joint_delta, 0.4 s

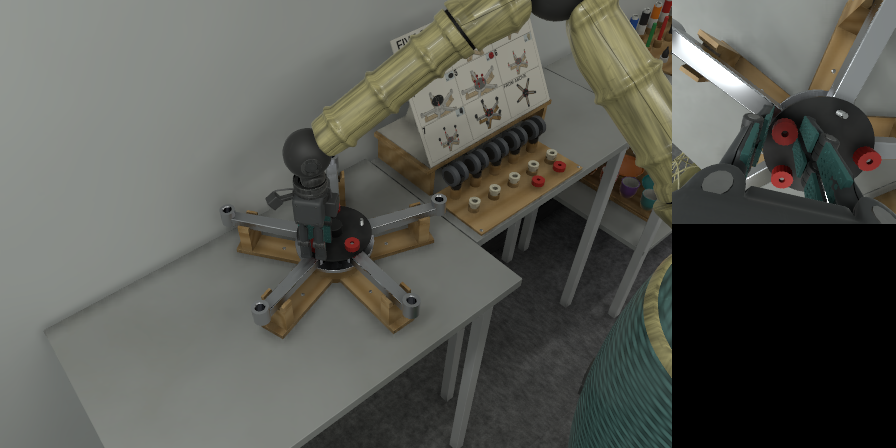R joints 134 12 34 98 -41 -53 24, 751 -33 113, 0 0 -100, 38 -92 0, 37. Torso joints 532. Camera 192 629 1033, 43 -56 -71, -82 -57 -4

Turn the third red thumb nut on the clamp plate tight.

R446564593499389435055500
